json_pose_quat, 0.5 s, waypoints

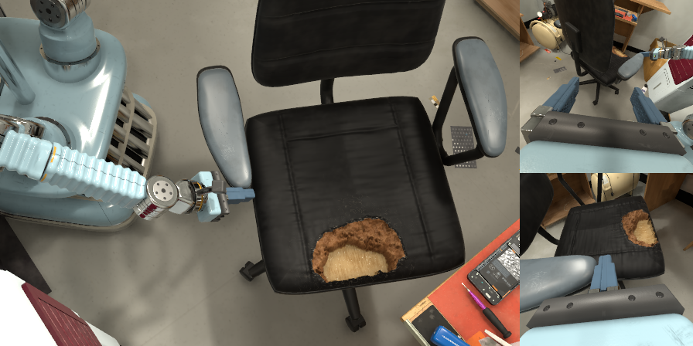R 606 -268 656, 76 33 -56, 39 -92 -2, 0. L 339 272 876, 71 -55 -44, -59 -80 5, 94. Camera 656 -703 1876, -2 37 -93, 99 13 3
{"right": {"position": [0.606, -0.268, 0.656], "rotation": [0.102, -0.866, -0.170, -0.459], "gripper": 0.000}, "left": {"position": [0.339, 0.272, 0.876], "rotation": [0.185, 0.809, -0.253, 0.498], "gripper": 0.094}}

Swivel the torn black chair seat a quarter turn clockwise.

{"right": {"position": [0.578, -0.181, 0.657], "rotation": [0.081, -0.873, -0.136, -0.461]}, "left": {"rotation": [0.184, 0.809, -0.253, 0.498]}}
